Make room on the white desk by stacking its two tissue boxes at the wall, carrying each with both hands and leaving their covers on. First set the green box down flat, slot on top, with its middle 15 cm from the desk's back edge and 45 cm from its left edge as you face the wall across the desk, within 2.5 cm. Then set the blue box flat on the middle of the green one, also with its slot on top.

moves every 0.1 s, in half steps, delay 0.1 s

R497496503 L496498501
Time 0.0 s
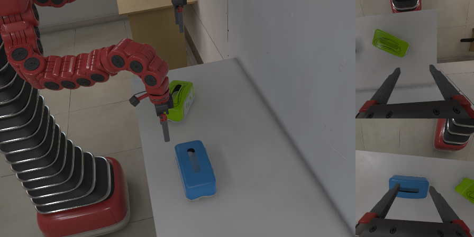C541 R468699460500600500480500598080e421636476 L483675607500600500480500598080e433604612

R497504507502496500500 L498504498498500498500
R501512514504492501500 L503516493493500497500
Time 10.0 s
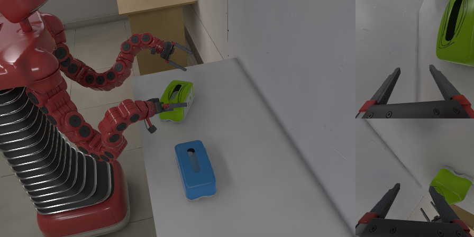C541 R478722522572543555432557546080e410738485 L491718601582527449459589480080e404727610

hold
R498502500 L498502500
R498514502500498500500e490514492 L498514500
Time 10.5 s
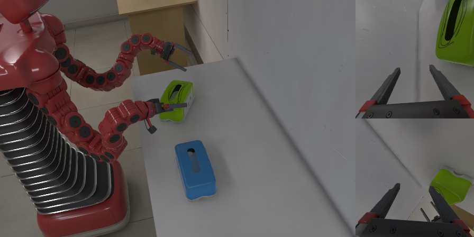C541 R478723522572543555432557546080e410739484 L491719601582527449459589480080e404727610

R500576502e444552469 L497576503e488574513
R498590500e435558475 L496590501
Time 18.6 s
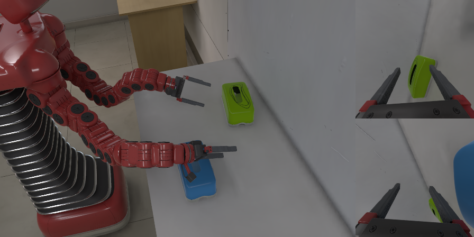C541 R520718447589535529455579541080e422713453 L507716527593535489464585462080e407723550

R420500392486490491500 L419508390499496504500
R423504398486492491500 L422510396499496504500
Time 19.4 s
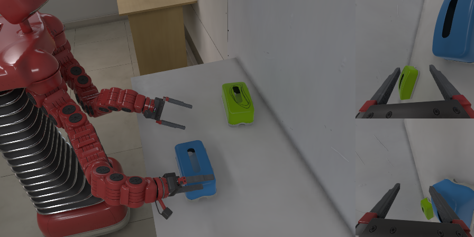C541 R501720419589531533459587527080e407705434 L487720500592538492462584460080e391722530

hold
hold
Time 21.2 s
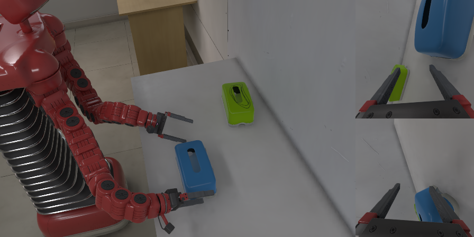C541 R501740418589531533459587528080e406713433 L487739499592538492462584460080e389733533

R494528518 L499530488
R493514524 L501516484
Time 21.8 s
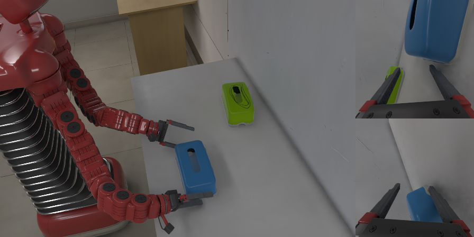C541 R500745422589532532459587527080e404725436 L488745495592538493462584460080e389736532

R496496519 L501494487
R497498515 L500496490
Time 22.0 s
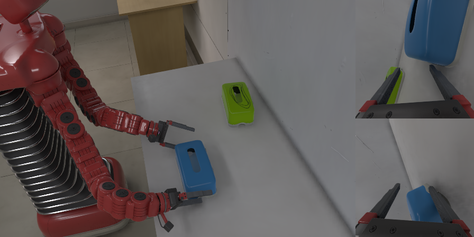C541 R499745424589532532459587527080e404727437 L488745493592538493462584460080e390735531

L498496492
hold
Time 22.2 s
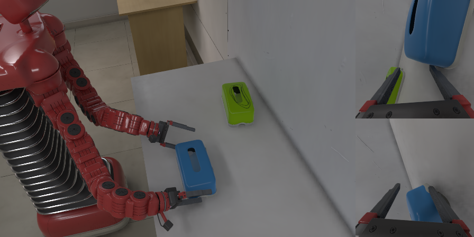C541 R499745424590532531460587527080e403728438 L489745493592538493462584461080e390734530

hold
R500484508 L496484493
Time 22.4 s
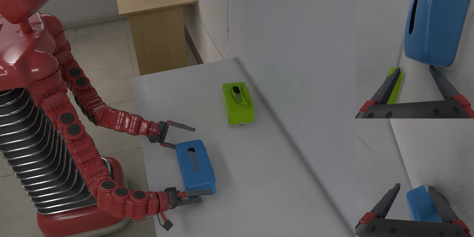C541 R499745424590532531460588527080e403729438 L489745493592538493462584461080e390733530

R500468508 L496468493
R500454508 L496456493
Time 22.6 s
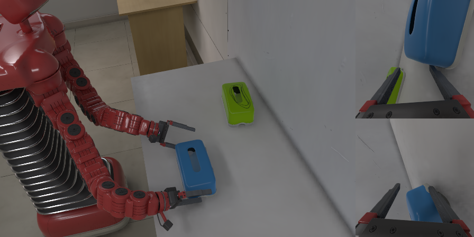C541 R499744424590532531460588527080e403729438 L489744493592538494462584461080e390733530

R500450510 L495454495
R500462510 L495466495
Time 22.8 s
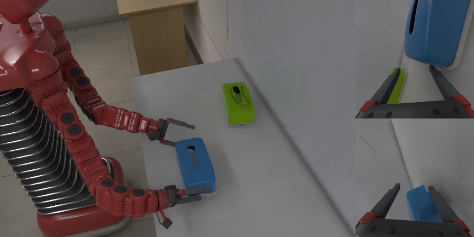C541 R499741424590532531460588526080e403727438 L489740493592538493462584461080e391731530

hold
hold
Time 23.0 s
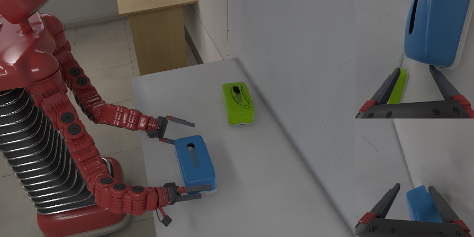C541 R499738424590532531460588526080e403726438 L488738493592538493462584461080e391730529

hold
hold
R507486521 L506488507
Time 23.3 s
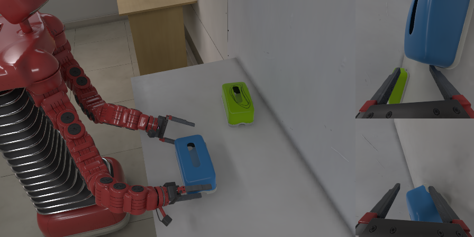C541 R499738424590532531460588526080e403725437 L489737493592538493462584461080e391729529

R514476538 L515480523
R530462563 L531466549
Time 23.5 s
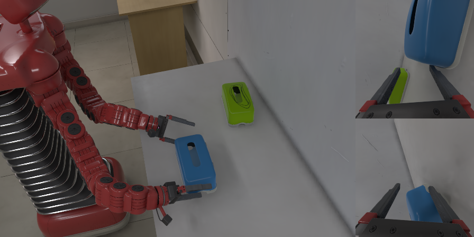C541 R500737424590532531460588526080e403725438 L489737494592538493462584461080e391729529

R540452583 L546454570496504501500
R552444601502500500500 L558444588
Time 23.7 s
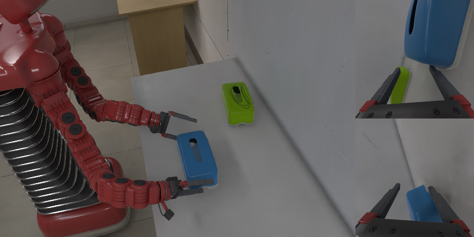C541 R502735429590532531459588526080e405726439 L492735498592538493462584461080e393729531

R556442611 L564442597498506498500
R558442617504500499500 L565444603
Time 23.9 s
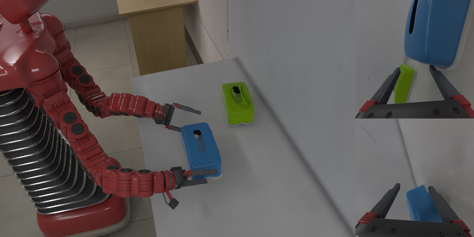C541 R506730436590532530459588526080e408726443 L497730506592539492461584461080e397727535

R558446618 L565444605498506498500
R559446620504500499500 L566448607
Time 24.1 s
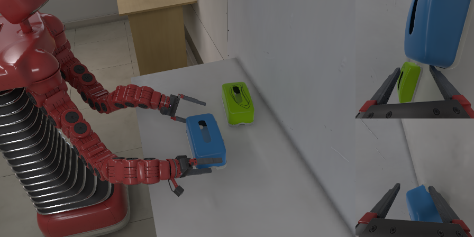C541 R511726445590533530459588526080e412726448 L503726514592539492461584462080e402725541

R561450622 L568452608
R561454622 L568456608496506499500
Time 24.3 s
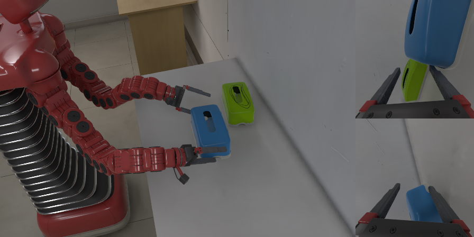C541 R516723454590533530459587527080e416726453 L508722523592539491461584462080e407723547

R559458624504500499500 L569460610
R560466626 L567466612498506498500
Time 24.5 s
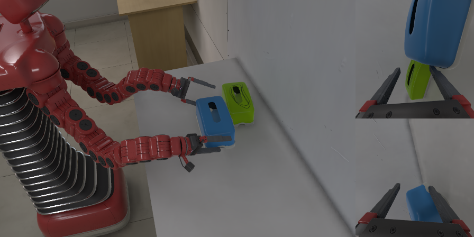C541 R521719463590532529460587527080e420724459 L514719533592539490460584463080e412721554

R558472629502502500500 L567474612498506498500
R558480629 L567484614
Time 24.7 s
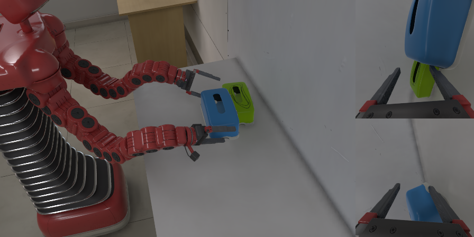C541 R526717472590532529460587528080e425723465 L520716542592538489460584463080e417719561

R558486629 L565490615496506499500
R559488631 L565492615
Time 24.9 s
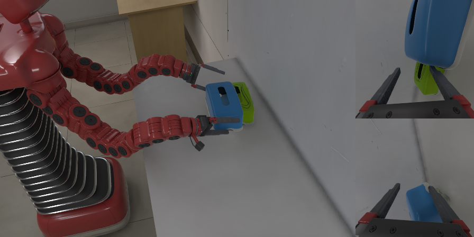C541 R531716482590533528460587527080e429723473 L526716552592538488460584464080e422717570

R559490631 L566494617496506499500
R557494631504502499500 L566496617498506500500
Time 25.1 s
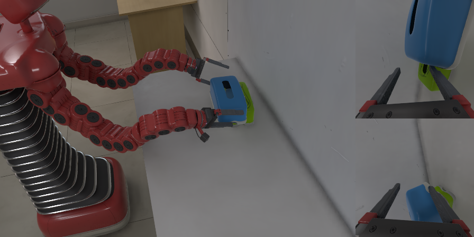C541 R536716492590532528460587528080e433722480 L532715561591538487460584464080e426715578

R554498629 L564500615498506500500
R548504619 L555500603
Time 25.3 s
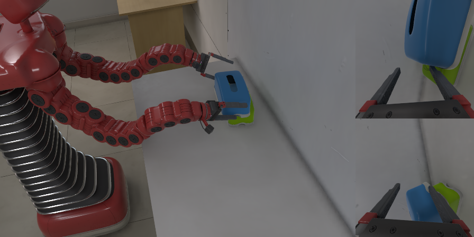C541 R541715501591532528460587528080e437721487 L538716571591539486459584465080e429712587

R538510600502500500500 L543512585496504501500
R526516572 L529512557
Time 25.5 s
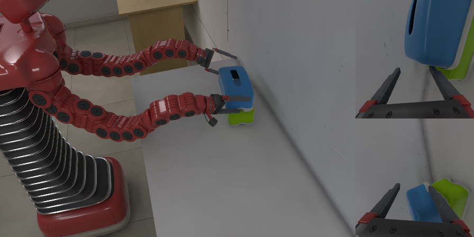C541 R545716510591532527461587529080e440721495 L542716580591539485459584465080e433707595

R514516544 L513516530
R505516523 L502516510
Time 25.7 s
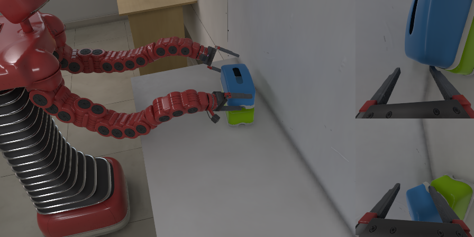C541 R547718515591532527461587528080e442721500 L545718585591539484458584465080e434704601

R499514515 L498514498498502498500
R498510511 L497510497
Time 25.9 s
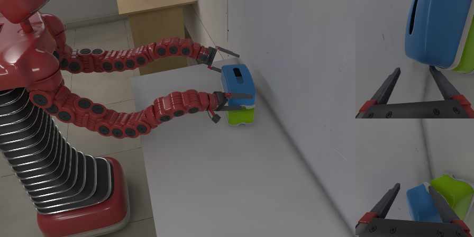C541 R548719516591532527461587529080e442722501 L545719586591539484458584465080e434705602

hold
hold
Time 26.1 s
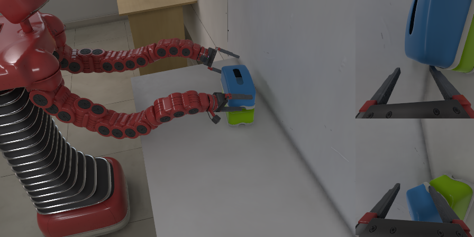C541 R548720516591532527461588529080e442723502 L545720586591538484459584465080e434706602

hold
R498498502 L498498500
R499498494 L498496509
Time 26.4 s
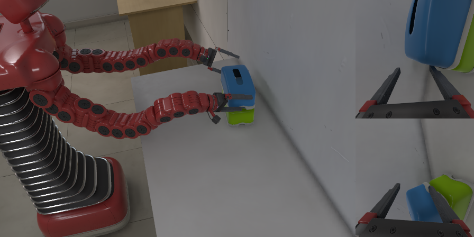C541 R548720516591532527461588529080e442723502 L545720586591538484459584465080e434706602

R500494480 L496492521
R497490468 L493488536
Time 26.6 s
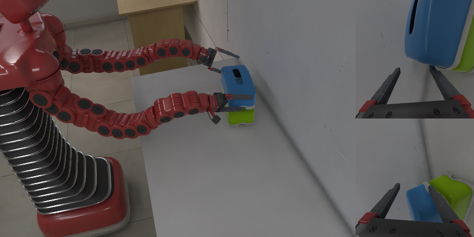C541 R548720516591532527461587529080e442723501 L545720586591538483458584465080e434706603

R481484459 L478482541
R463476459 L459476539e482524530
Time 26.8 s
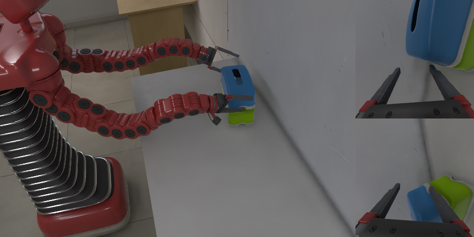C541 R548720514591532528461587529080e442722500 L545720589591538483458584464080e434706605

R436466459 L432466535e464538522
R417456456 L411458535e456540515
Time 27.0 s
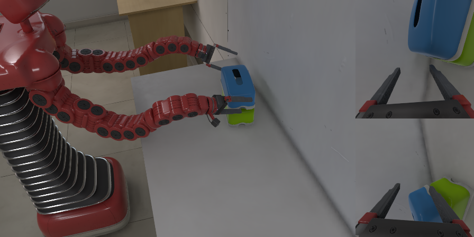C541 R545719511591532528460587529080e441722497 L543718592591538483458584465080e433708607

R401452460 L396452532
R400450464 L396452528
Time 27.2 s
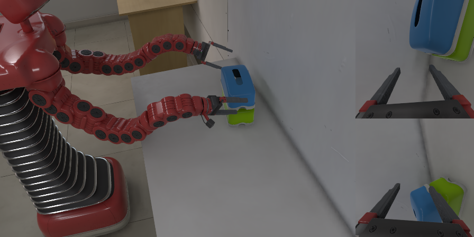C541 R539716507591532527460587529080e437723493 L536715595591538483458584465080e429712608

R415460473 L411460523
R435470481 L434468516
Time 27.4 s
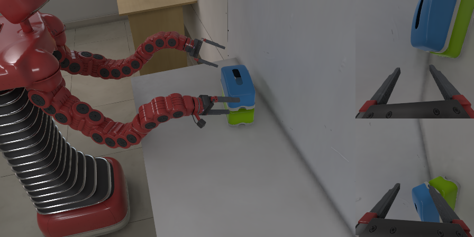C541 R531711503591531527461587529080e433724489 L528712597591538483459584465080e425715607

R461478490 L461482510
hold
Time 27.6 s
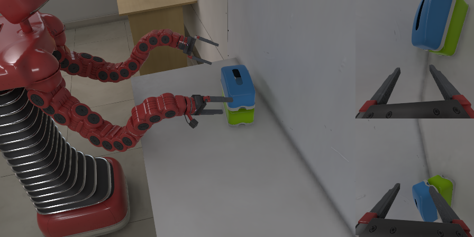C541 R525709502591532527461587529080e430725486 L521709599591538483459584464080e422717606

L492494502
hold
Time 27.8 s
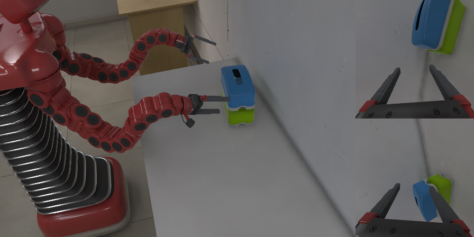C541 R523708501591532528461587529080e429724485 L519708599591538483459584464080e422717606

R498496500
hold
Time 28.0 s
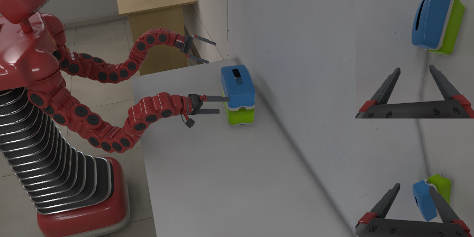C541 R523708501591532528460587529080e429724485 L519708599591538483459584464080e422716606

hold
hold
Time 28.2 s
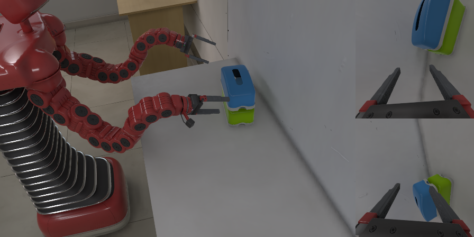C541 R523708501591532528460587529080e429724485 L519708599591538483458584464080e422716606

hold
R497496503
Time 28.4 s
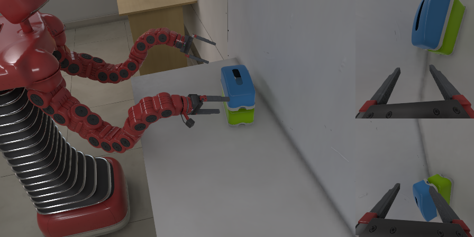C541 R523708501591532528460587529080e429724485 L519708599591538483458584464080e422716606

hold
hold
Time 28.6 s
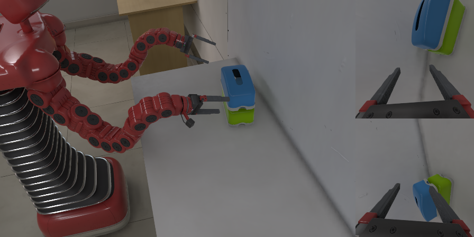C541 R523708501591532528461587529080e429724485 L519708599591538483458584464080e422716606

hold
hold
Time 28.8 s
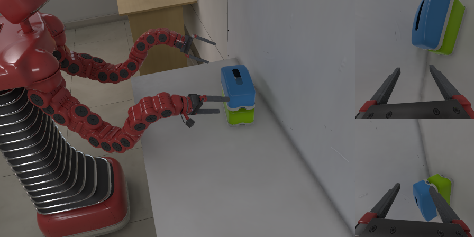C541 R523708501591532528461587529080e429724485 L519708599591538483458584464080e422716606

done
